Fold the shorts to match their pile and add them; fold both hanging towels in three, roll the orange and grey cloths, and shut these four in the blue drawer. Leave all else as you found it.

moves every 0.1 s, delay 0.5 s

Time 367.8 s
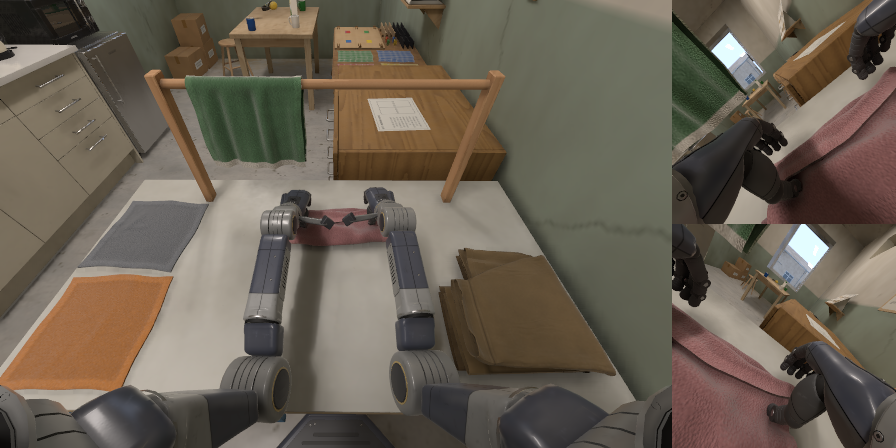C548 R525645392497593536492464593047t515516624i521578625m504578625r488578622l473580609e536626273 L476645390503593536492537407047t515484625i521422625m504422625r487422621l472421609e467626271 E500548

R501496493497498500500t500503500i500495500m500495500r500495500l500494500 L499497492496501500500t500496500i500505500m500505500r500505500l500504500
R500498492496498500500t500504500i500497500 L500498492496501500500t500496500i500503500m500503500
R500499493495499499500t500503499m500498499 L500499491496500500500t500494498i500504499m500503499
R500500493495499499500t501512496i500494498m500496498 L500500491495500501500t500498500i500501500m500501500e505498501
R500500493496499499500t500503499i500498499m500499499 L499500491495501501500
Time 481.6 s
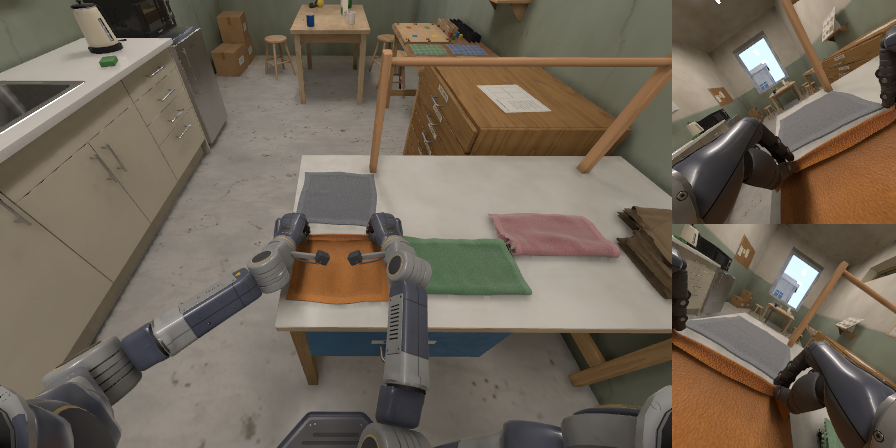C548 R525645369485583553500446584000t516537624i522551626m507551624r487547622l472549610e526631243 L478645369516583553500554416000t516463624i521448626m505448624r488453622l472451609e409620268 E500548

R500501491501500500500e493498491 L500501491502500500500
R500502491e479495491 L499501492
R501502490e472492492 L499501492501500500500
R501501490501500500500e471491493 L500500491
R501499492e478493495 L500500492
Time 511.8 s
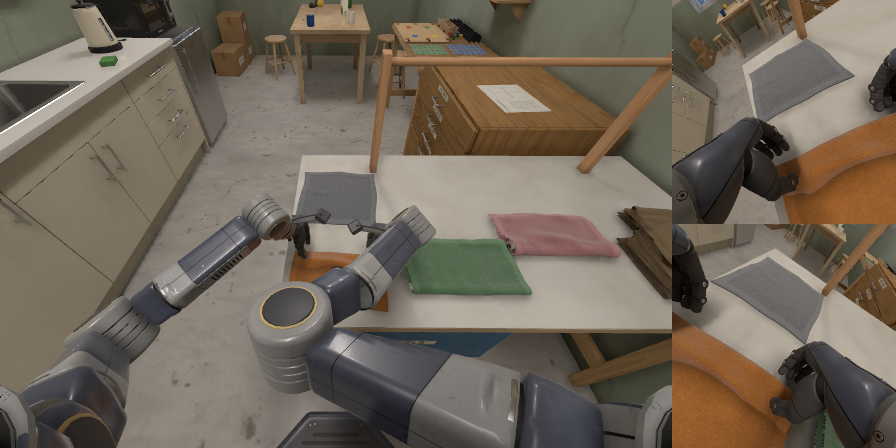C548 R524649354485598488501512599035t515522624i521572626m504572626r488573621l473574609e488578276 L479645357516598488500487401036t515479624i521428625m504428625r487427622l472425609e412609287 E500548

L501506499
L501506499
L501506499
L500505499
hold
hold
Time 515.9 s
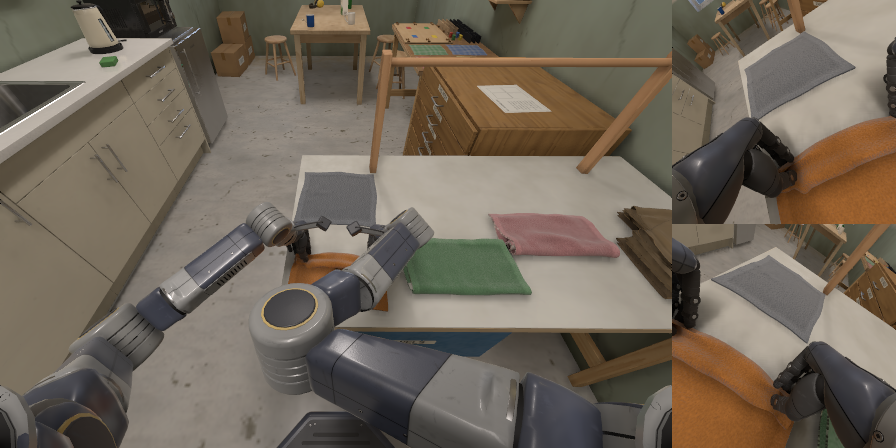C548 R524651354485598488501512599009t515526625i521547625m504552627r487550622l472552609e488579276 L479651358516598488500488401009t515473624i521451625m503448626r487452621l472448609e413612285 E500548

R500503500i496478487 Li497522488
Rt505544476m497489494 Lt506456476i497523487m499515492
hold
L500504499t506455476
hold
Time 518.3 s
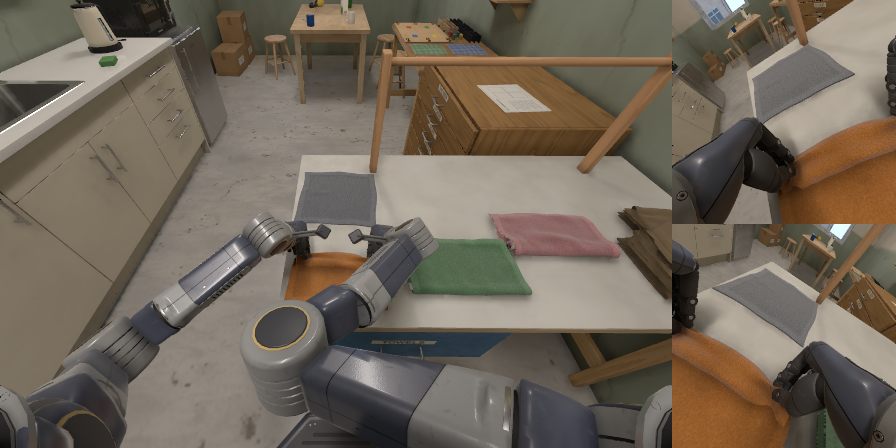C548 R524648353484599502500498600000t516533624i521548625m505547624r487547622l473549609e486582269 L479648356515599502500502400000t516466624i521452625m503451626r487453621l473451609e412615279 E500548

R501497490512500500500 L501497491512500500500
R501497490512500500500t505543476 L501497490512500500500
R501498490513500500500 L501498490512500501500
R501500490512500501500 L501499490512500501500
R501501491512500501500m502489494 L501500491512500500500e503507472
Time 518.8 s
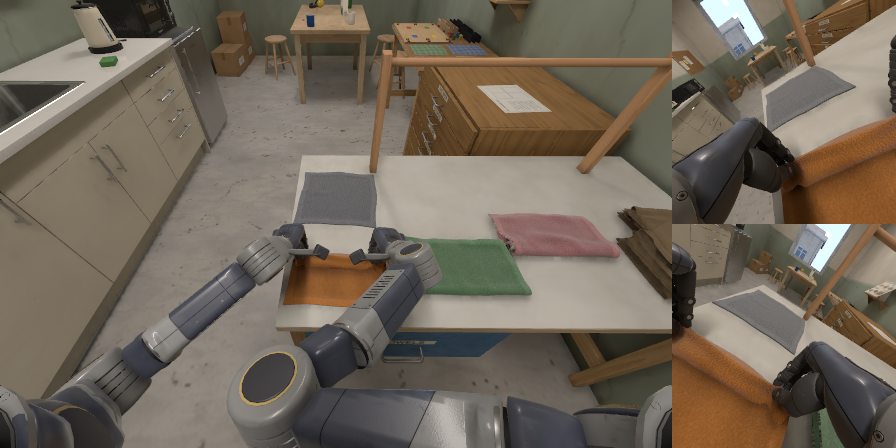C548 R524645351484596523500477597000t516534624i522548625m504546624r487547622l473549609e485589257 L478645354516596523500523403000t516465624i521451625m503451627r487453621l473451609e411621267 E500548

R501501491512500500500 L501501491512500500500e501504475
R500501491511500500500e515517471 L501502491511500500500
R500501492510500500500e512512477 L500502491510500500500
R500502492510500500500e512510480 L500502492509500500500
R500502492509500500500e512509481 L500502493509500500500
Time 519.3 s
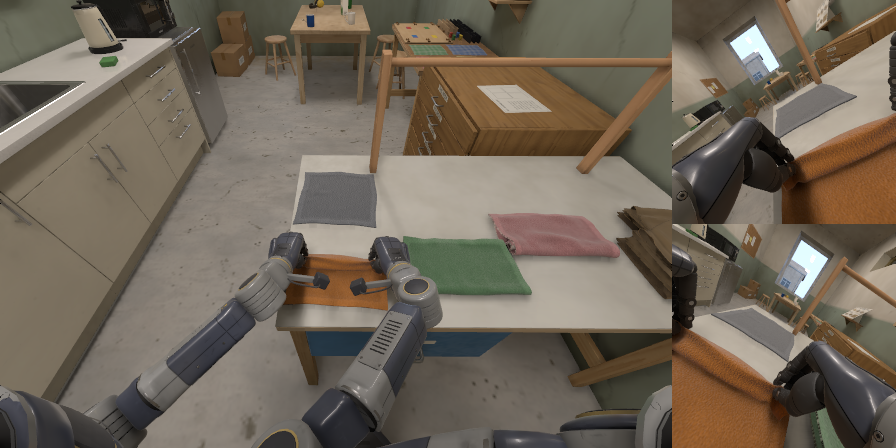C548 R524644346484587546500453589000t516535624i522549625m504546624r487547622l473549609e490602240 L478644350515587546500547412000t516465624i521451625m503451627r487453621l473451609e413627251 E500548

R501502493508500500500e511508484 L500502493508500500500
R501502494507500501500e509506488 L501502493507500500500e495497495
R501501496e506503493
R500500498501500500500e502501498
hold
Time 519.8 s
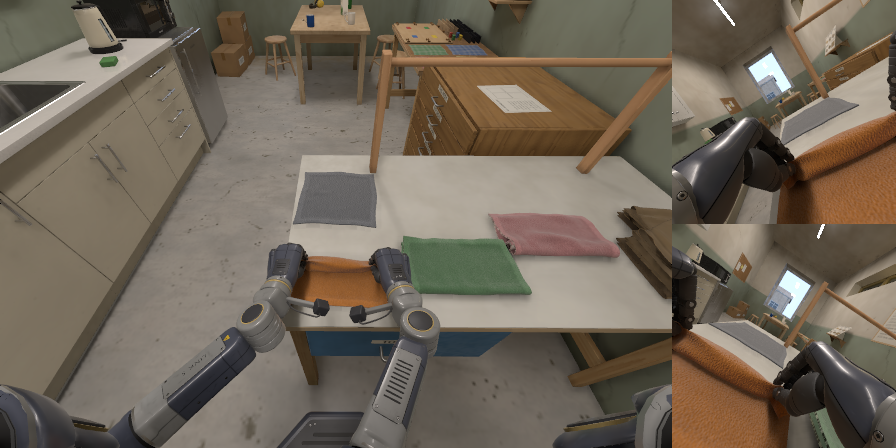C548 R524644343484579560500439579000t516535624i522549625m504546625r487547622l473549609e497609227 L478644346516578560500561421000t516464624i521450625m503451627r487453621l473451609e412627241 E500548

hold
hold
R501500498502500500500e500499500 L500501497502500500500
R501502497503500500500e500499498 L500502494504500500500e493495502
R500503495504500500500e500499498 L500503493504500501500e490494504
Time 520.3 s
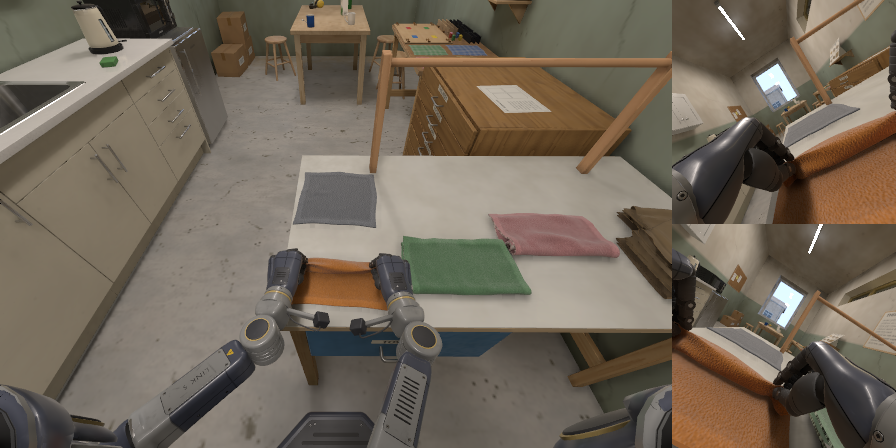C548 R524645342484575565500434576000t516535624i522549625m504546625r487547622l473549609e500611223 L479645345516575565500566425000t516464624i521450626m503451627r487453621l473451609e411626240 E500548

R500503495505500500500e499498498 L501503493505500501500e491495504
R500503494505500500500e498497499 L501503492505500500500e492495504
R501504493504500500500e497496500 L501504492504500500500e492495505
R501504493e495495501 L501505492e492495506
R502505492501500500500e494494502 L501504492501500500500e493495506
R501504492e493493503 L500504493
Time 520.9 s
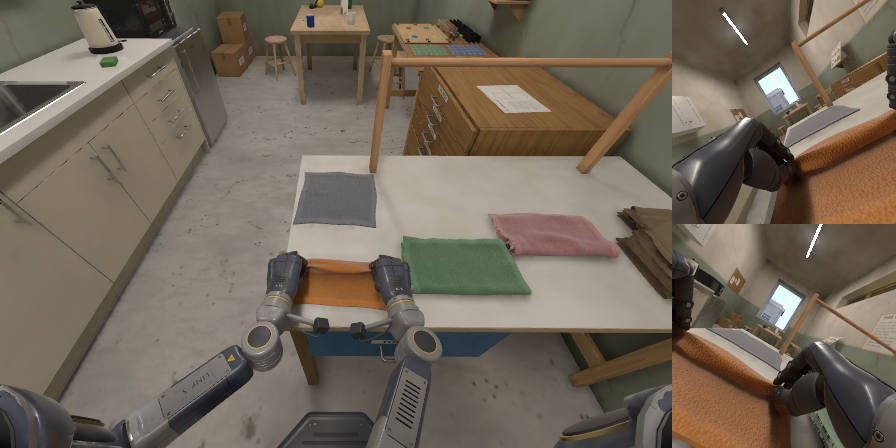C548 R524646341484571568500431572000t516535624i522549625m504546625r487547622l473549609e499610222 L478646343515571568500569428000t516464624i521450626m503451627r487453621l473451609e408624241 E500548

R500503493e493493503 L500503493
R501502494499500500500e493493504 L501502494499500500500
R501501494e493493504 L501501495
L500500496
hold
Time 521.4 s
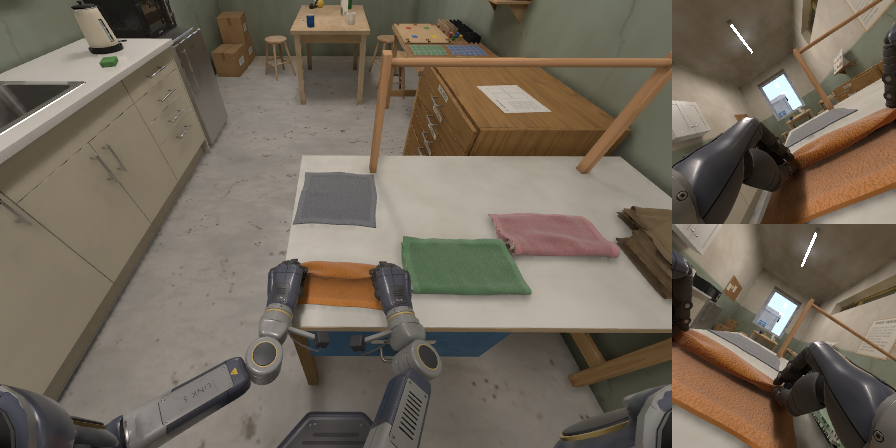C548 R525648337485568572500427569000t516535624i522549625m504546625r487547622l473549609e496607223 L479648339515568572500573432000t516464624i521450626m503451627r487453621l473451609e404622244 E500548

hold
hold
R500500499492500501500t504537481i497478489m501492495r500503500l499503500e492492506 L501500500492500501500t504463480i497523488m502511492r500498501l499498500
R499500499485500501500t501517492i499499498m500506499r500508500l497513502 L501500501485500500500t501483493i499504497m501497497r499487502l497488502
R500499500483500500500t499492500i500518501m499519501r498524501l499520501 L501498501482500500500t499508500i500483500m501481499r500478501l499481501
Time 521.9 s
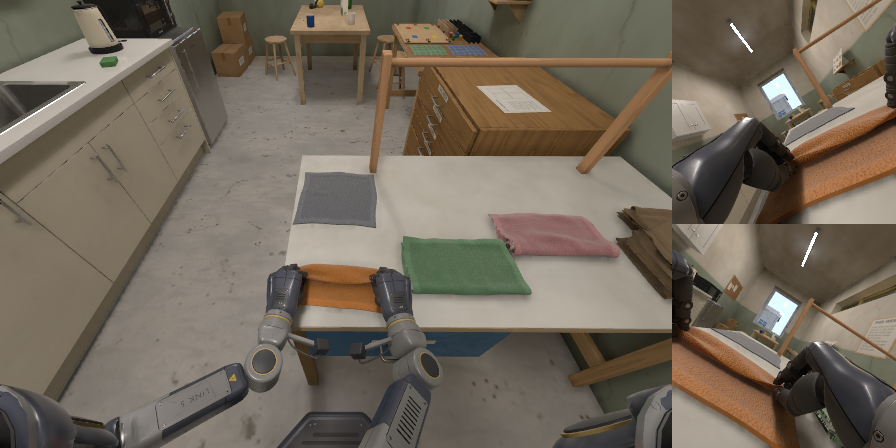C548 R525649335485568571500428569000t516536624i522549625m504547625r487547622l473549609e494605224 L478649337516568571500572431000t516464624i521450626m503451627r487453621l473451609e403621243 E500548

R501499500483500500500t498482501i499523501m498526501r499526500l500523500 L501498501482500500500t499518501i500477500m501479500r500477501l500477500
R501498500483501500500t498477502i499521499m498524500r501520500l501515499 L501498500483501500500t499523501i499477499m501482499r501486499l501485499
R501498500483500500500t499485501i499514498r501510499l501508499 L501498500484501500500t499516501m500487499r501491499l501492499
R501499499484500500500t499490500i500505499m499505500l501505499 L501498499485500500500t499510500i500495499m500494499l501494499
R501500499486500500500 L502499498486500500500
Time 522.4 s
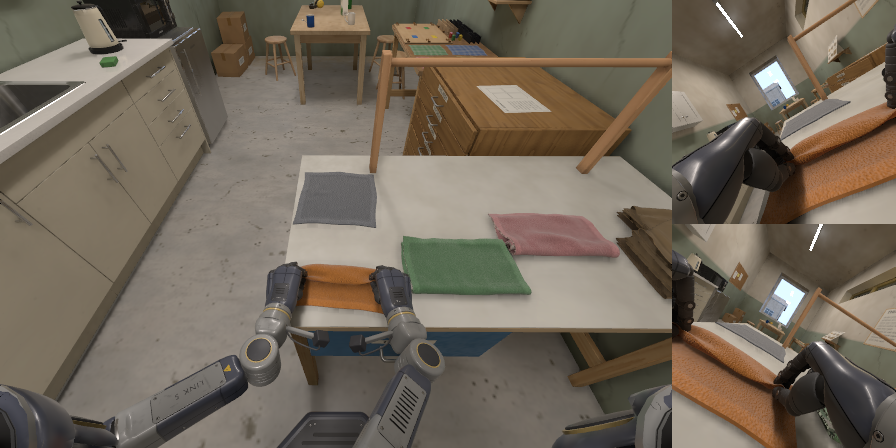C548 R524649335484581556500443582007t517536622i522559626m505558625r486561623l471563611e490600228 L478649337515582555500556417007t516464623i521442626m504440625r487438623l471437611e404622244 E500548

R501499499487499500500t499495500 L502499498487500500500t500504500i500501500
R501499498488499500500i500499500 L501498498488500500500i500501501m500500501r500499500l500499500
R501499497489500500500t500499500e496476523 L501498498489500500500t500499500i500499500r500502500l500502500
R501498497491500500500t500502500m500499500r500497500l500498500 L501498498491500500500t500491499i500502500m500501500r500504500l500504500
R501498497493500500500t501508500i500497500m501498500r500494500l500495500 L501499497493500500500t501485498i500505499m500503499
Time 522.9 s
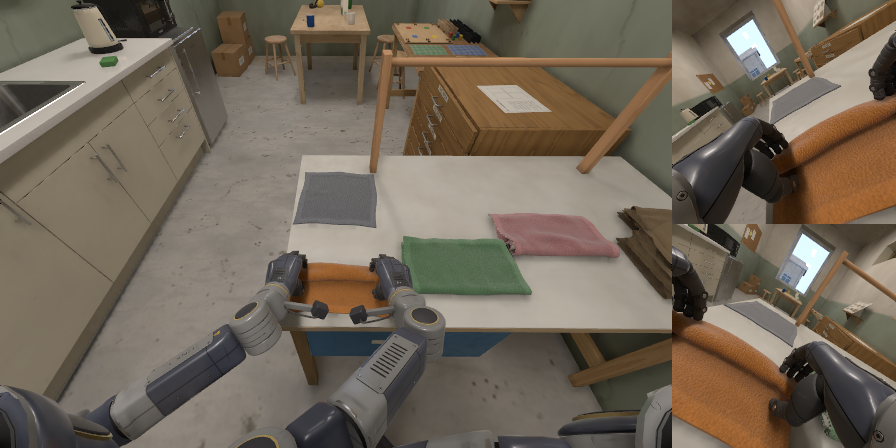C548 R524649334484593533501467594044t515517624i521576625m504576625r487576622l472577609e482586244 L478649336516593532499533405044t515483624i521424625m504424625r488425622l473423609e406622251 E500548

R501499497495500500500t501513499i500494499m501496499 L501499496495500500500t500499501i500501501m500501500r500498500l500498500
R501499497496500500500t500502500i500499500m500498500r500498500l500498500 L500499497497500500500t500504501l500497500
R500499497t500497500i500502500m500501500r500504500l500504500 L501499497498500501500
R500499497499500500500l500505500 Li500499500
L501499498
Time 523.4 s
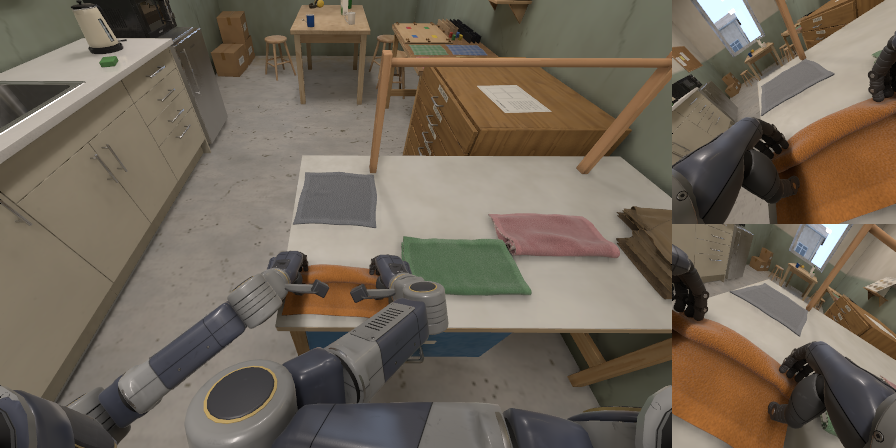C548 R524648332484598513501487599040t515519624i521574625m504575626r487573622l472574609e480576255 L479648335516598513499513401033t515475623i521427625m504426625r488428622l473425609e408623257 E500548

hold
hold
Lm500499500
hold
hold
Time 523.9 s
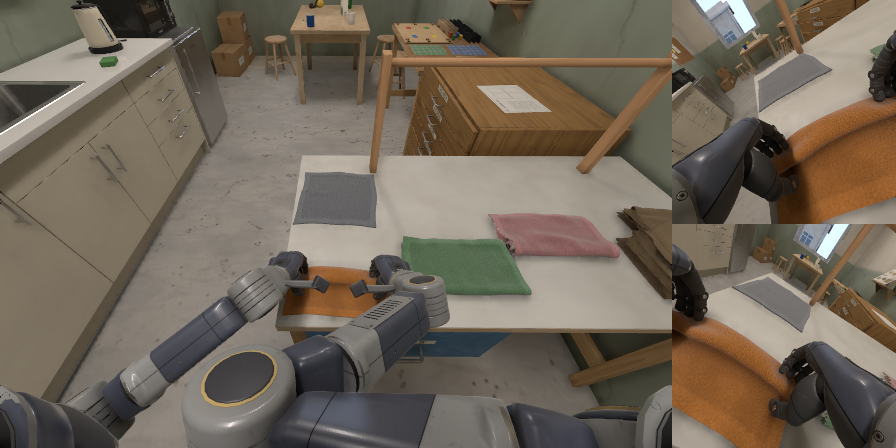C548 R524648331484598510501490599041t515519624i521575625m504575625r487575622l472578609e480573256 L479648334515598510499510401041t515481624i521425626m504425625r488424622l473422609e408623258 E500548

R500497500499499500500 L500501499
R500493500497499500500 L500501498m500501500
R500491501495500500500 L500501498500500499500
R500491503494500500500e501478515 L500501498
R500492507493500500500e503477519 L500502497
R501493511492500500500e505479522
R502496513493500500500e508482523 L501500498
R502498512494500500500e507488519 L501500498
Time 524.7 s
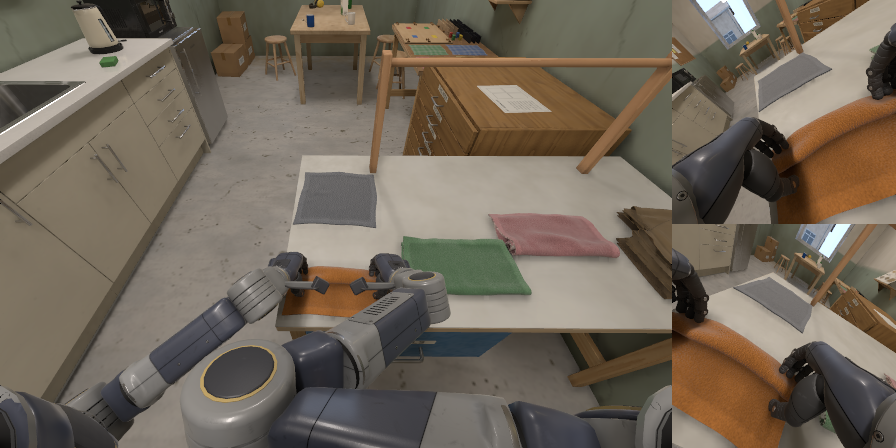C548 R524646332484598507500493600042t515518624i521575625m504575625r487576622l472578609e480569259 L479649333515598510499511401042t515481624i521424626m504424625r488424622l473422609e408623257 E500548

R501499512495500500500e507493516 Li500501499
R501500511496500500500e507495515
R501501511496500500500 Lm500501499
R500502511497500500500
R501503509497500500500
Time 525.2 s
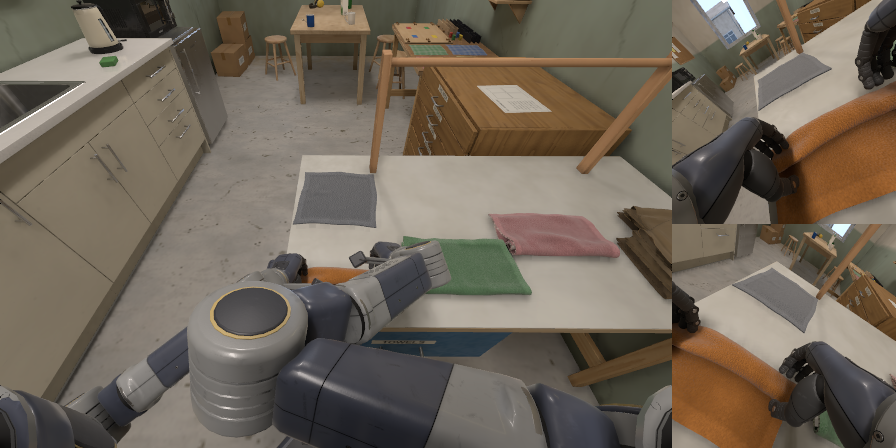C548 R524643336484599494500506600042t515518624i521575625m504575625r487576622l472578609e483559269 L478649333516598510499511401042t515481624i521424626m504424626r488424622l473422609e408623256 E500548

R501503507498500500500 Li500500501
R501501504499500500500
L501500498i500499501
Lm500500501
hold
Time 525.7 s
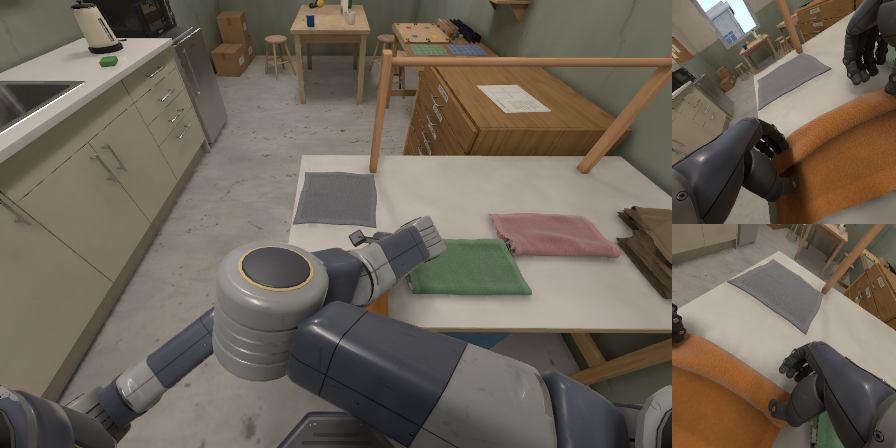C548 R524644343484598486500514599042t515518624i521575625m504575625r487576622l472578609e486557276 L478649333516598510499511401041t515481624i521425625m504425625r488424622l473422609e408623256 E500548

R500500498t500504500i500497500m500496500r500496500l500496500 Lt500496500i500504500m500503501r500504500l500504500
R500502497499500500500t500509499m500497499 L500497500498499500500t500495499i500504499m500501499r500506500l500506500
R500504495t500503500m500497500 L501493500497499501500t501485497i500510498m500504499r500506500l500506500
R501505494498500500500t500509498i500495499m500497499r500495500l500495500 L501491500497500501500t500497499i500504499m500502499r500504500l500504500
R501506494498500500500t501518496i500489498m500494499r500495500l500495500 L501491500496500500500t501490498i500506499m500504499r500503500l500503500
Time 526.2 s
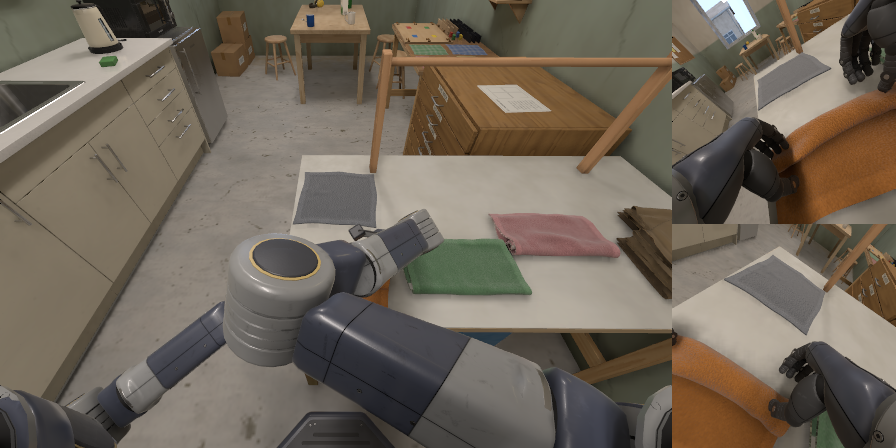C548 R524644344485598484500516599042t515518624i521575625m504575625r487576622l472578609e487557277 L478649332516598510499511401042t515481624i521424626m504424625r488424622l473422609e408623256 E500548

R501505496t500503500i500498500m500499500 L500491503494500500500t499507502i500496501m500501501r500498500l500498500
R501505497499500500500t500492502i500503501m500502501r500503500l500503500 L501491506493500500500l500497500
R501504498t499487503m500503501 L501493509492500500500i500496501
R501503499 L501495511492500500500
L501497511493500500500
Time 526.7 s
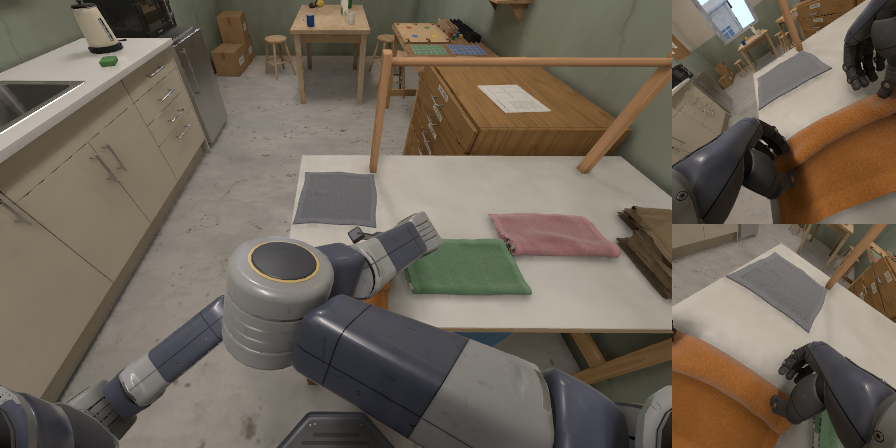C548 R524646342485597482500518598029t515526623i521570625m504571625r487570622l472572609e486558277 L478646332515599506500506400027t516472623i521432624m504428625r488431622l473429609e409622260 E500548

R501501499i500501500 L501499510494500500500
L500501510494500500500
L500502510495500500500
L501503509496500500500
L501503507496500500500
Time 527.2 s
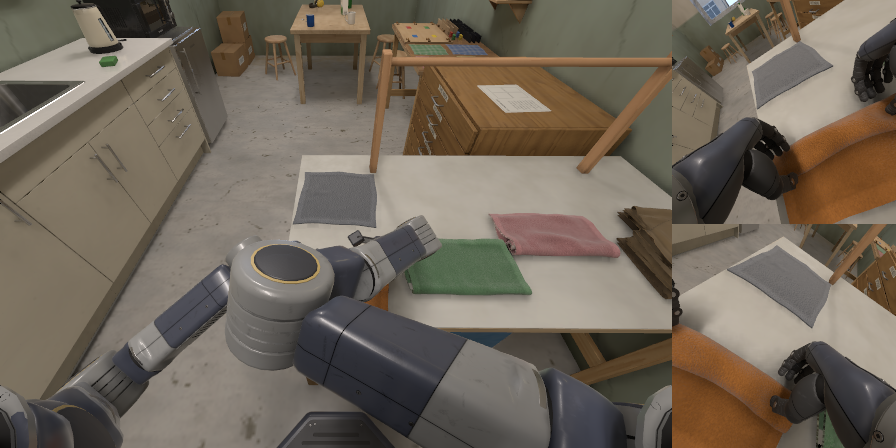C548 R524649341485597481500519598033t515523624i521571625m504571625r487572622l472574609e487560277 L478643337516598491500491400034t515478624i521429625m504428626r488429622l473427609e410618272 E500548

L501502503
hold
hold
hold
L500502500
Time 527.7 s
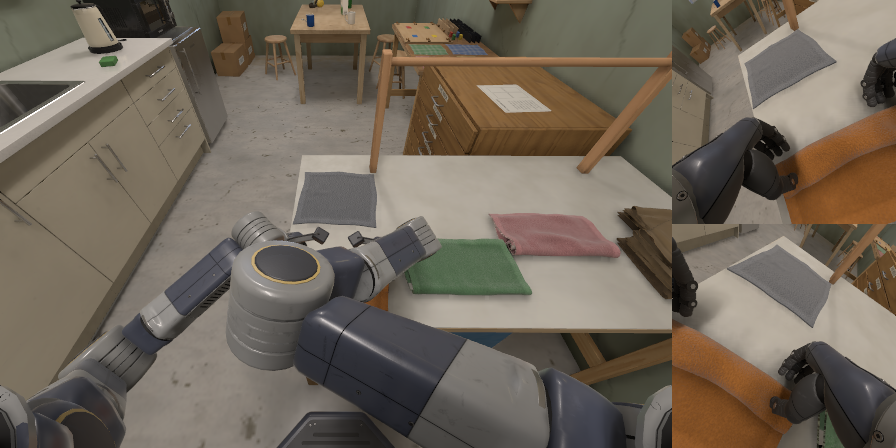C548 R524649341485597481500519598034t515522624i521571625m504571625r487572622l472574609e487560277 L479644342516597482500482402034t515478624i521429625m504428626r488429622l473427609e412615279 E500548

L500505500
L501506500
L501506500
L501506500
L501506500501500501500
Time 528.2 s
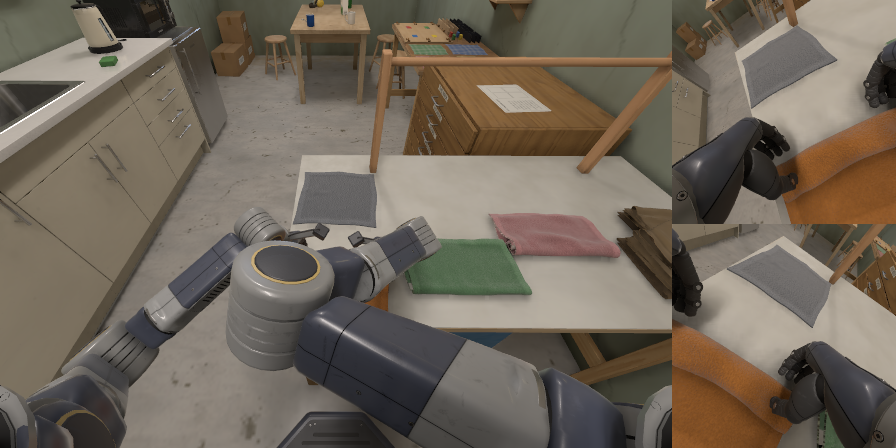C548 R524649341485597481500519598034t515522624i521571625m504571625r487572622l472574609e487560277 L479645342516597481500480402034t515478624i521429625m504428626r488429622l473427609e412615279 E500548

hold
hold
hold
R500501499 L500500499
R500502498 L501502499
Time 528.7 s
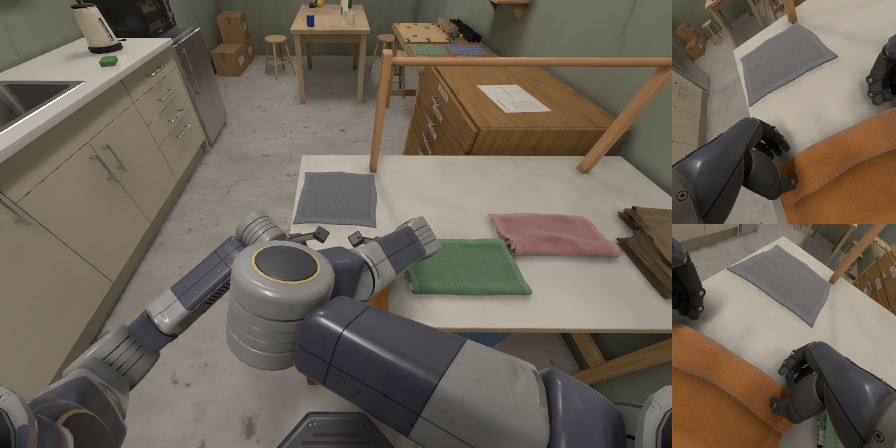C548 R524649341485597481500519598034t515522624i521571625m504571625r487572622l472574609e487560277 L478648343516597481500481402034t515478624i521429625m504428626r488429622l473427609e413616278 E500548

R500503498 L501503499
R500503498 L501503498
R500503499 L501503498
R500504498 L502503498t501500500
R500504498 L502504498
L501504498
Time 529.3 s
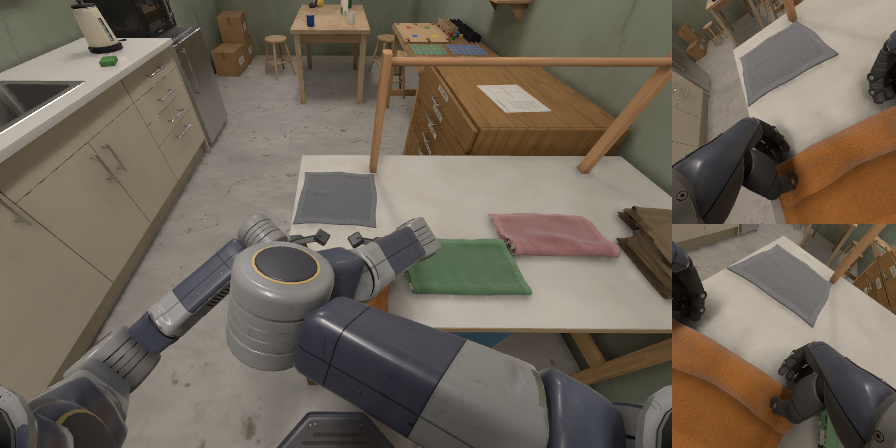C548 R524650341485597481500519598034t515522624i521571625m504571625r487572622l472574609e486560277 L479650343515597481500481402034t515478624i521429625m504428626r488429622l473427609e413617277 E500548

Rm500502501
hold
Rt501500500r501501500
Rm499502502 Lr500499500
Lt500499500m499498501
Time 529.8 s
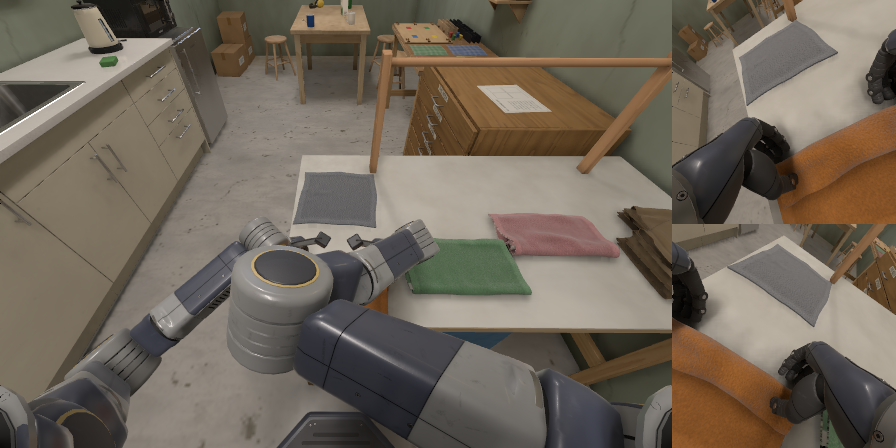C548 R524651342485597482500519598033t515522624i521571625m504570625r487571622l472574609e486561277 L479651343515597482500482402034t515478624i521429625m504429625r488429622l473427609e413617277 E500548

R501503498498500501500t500505500i500495500m500497501r500496500l500495500 L501503498497500500500t500494500i500505500m500504501r500505500l500505500
R501503498496500501500m500496501 L501503499495500500500
R501503499494500501500t500505500l500495500 L501504499494500500500i500505500l500505500
R500503499493500500500t500505500i500495500m500496501r500496500l500495500 L501503499494500500500t500495500i500505500m500504501r500505500l500505500
R500503499494500500500t500505500i500495500m500496501r500496500l500495500 L501503499494500500500t500494500i500505500m500504501r500505500l500505500
R501502499494500501500t500505500i500495500m500496501r500496500l501495500 L501503499493499500500i500505500m500504501r500505500l500505500
R501502499494500501500t500506500i500495500m500496501r499496501l501495500 L501503499493499500500t500494500i500506500m500504501r500505500l500505500
R501502499494500500500t500506500i500495500m500496501r499496501l500495500 L501503499494500500500t500493500i500506500m500504501r500505500l500505500
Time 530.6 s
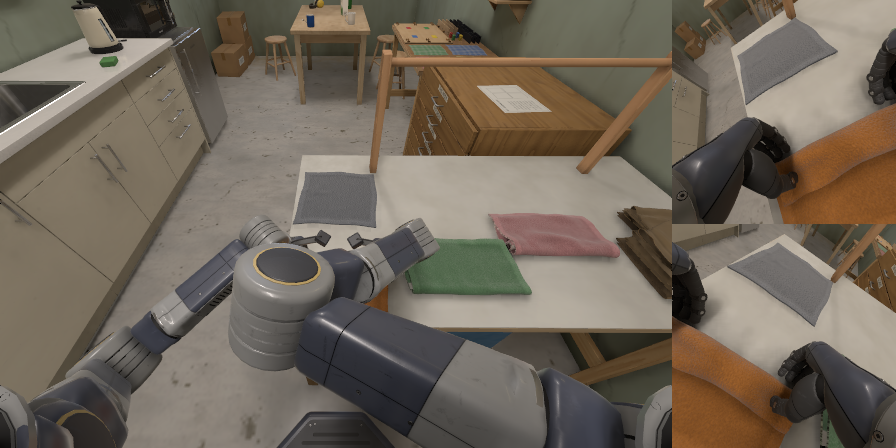C548 R524651342484596478500523597026t515526625i521567625m504566625r488568621l472569609e487561279 L479651343515596478500477403025t515474625i521434625m504434625r488433622l472431609e413616279 E500548

R500503499494500500500t500507499i500495500m500496500r500496501l500495500 L501503499494500500500t500492499i500506500m500504500r500505500l500505500
R500503498494500500500t500508499i500494500m500495500r500495500l500495500 L501503499494500500500t500496499i500506500m500504501r500505500l500505500
R501503498493500500500t500507499i500494500m500495500r500495500l500495500 L501504499494500500500i500506499m500504500r500505500l500505500
R501503499493500500500t500504499i500494500r500495500l500495500 L501504498494500500500i500507499m500505500r500505500l500505500
R501503499494500501500t500503499i500493499m500495500r500495500l500495500 L501503498494500500500i500507499m500505500r500505500l500505500
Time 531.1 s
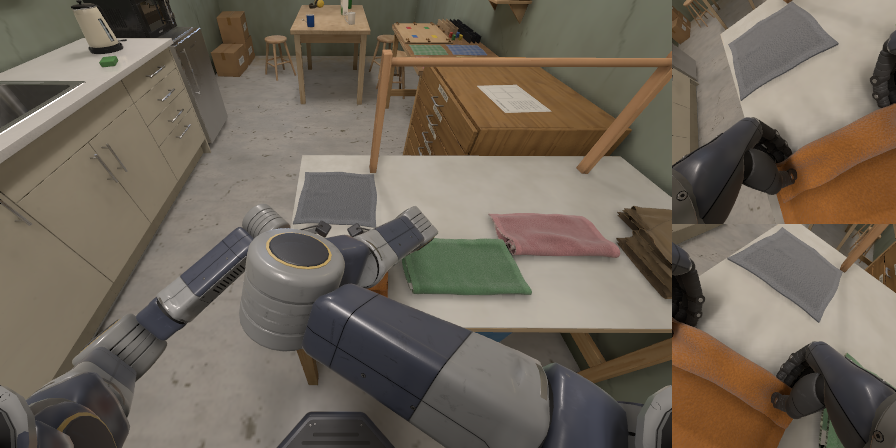C548 R524651342484594469500532595015t515530625i521561625m504559625r488562621l473562609e489560282 L479651343515594468500468405015t515471625i521441626m504441625r488440621l472438609e415614283 E500548

R501503498494500501500i500493499m500495500r500495500l500495500 L501503498494500500500r500505500l500505500
R501502498495500500500i500493498m500495500r500495500l500495500 L501503498495500500500i500505499m500505500r500505500l500505500
R500502498t500508498i500497499m500499500r500495500 Lt501484496i499506498m500501499
R501502498t502525492i499490496m500496497 L501503497t503466489i498514494m500505497
R501502497t504542483i498483492m501492495 Lt506452477i497522489m501510494
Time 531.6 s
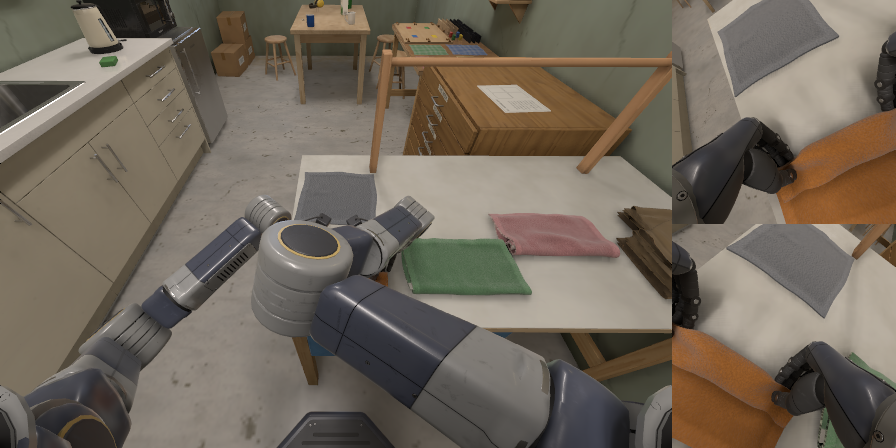C548 R524651341485590458500542591008t515530626i521554626m504553625r487554622l472555609e492561286 L479651343515590459500458409009t514472626i521447626m504448625r488448622l472446609e416612287 E500548

Rt506551473i497476487m501488493 Lt507450474i497524487m501511494
Lt507451474i496525487m500512494
L500503498
Lt507451473i497526486m501513493
R500503499t506549473m500487493 Li496526486
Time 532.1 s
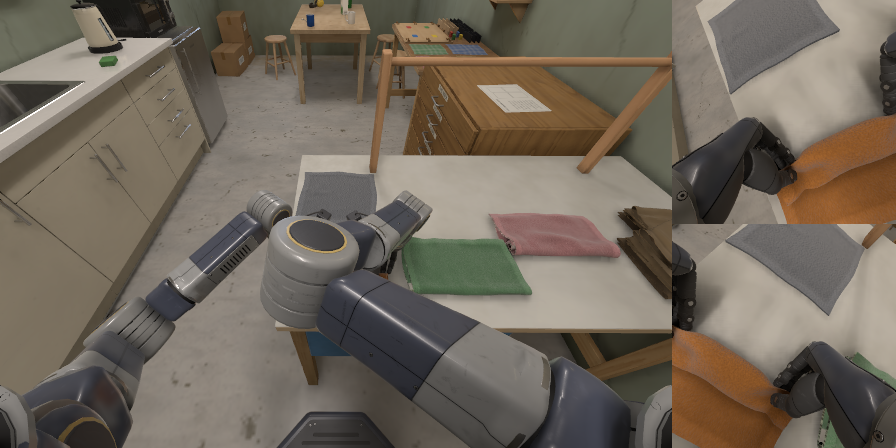C548 R524651341484587453500547588005t515529626i521548625m504550625r487548622l472549609e493561287 L479652343516588454500454411005t514471626i522450625m504451625r488453622l472451609e417611288 E500548

Lm500513493
R501501499502500500500 L501501498501500500500
R502497500504500500500i497474486m503487493 L500498499503500501500
R502494501506500500500 L499494499506500500500t507450473
R501492502508500500500 L499491500507500500500m502514492
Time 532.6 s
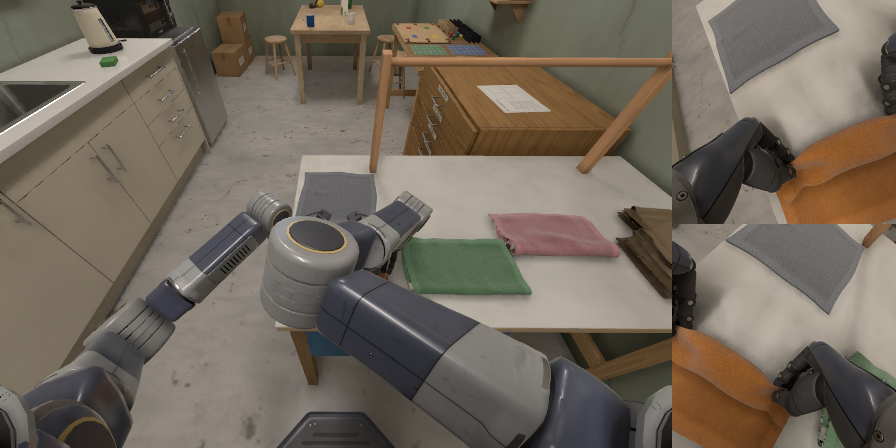C548 R524651341484587453500547588004t515531625i521550625m505550625r487547622l472549609e493561287 L479652343516588454500454411003t515469625i521450625m506451625r488453622l472451609e417611288 E500548

R501490502509500500500t505543479i497477488m503488494 L500490500508500500500t506456479i496523489m502512494
R502490503509500500500t503536485i498481491m503490495 L500490501509501500500t504464485i497519491m501510495
R502491503510500500500t502527491i498485494m501492497 L500490501510501500500t503471490i498515493m502508496
R502492502511500500500m498491496e495495492 L500491501511500500500i498515494
R501492502512500500500 L500492502512500500500m503508496
